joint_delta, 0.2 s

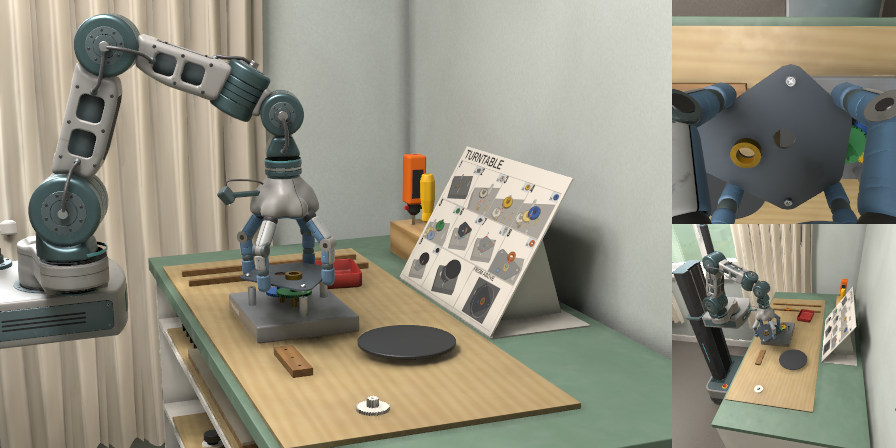R joints 85 -71 9 111 -1 60 -58, 410 -243 131, 0 1 -100, 71 70 1, 128, tips 0 -72 158, 72 0 159, 0 76 158, -76 0 158. Torso joints 582. Base. Camera -41 -1891 578, 30 93 -21, 95 -32 -2

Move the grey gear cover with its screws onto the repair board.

R530548528487506484418485t500522500i466495498m504467500r533495500 B500500500
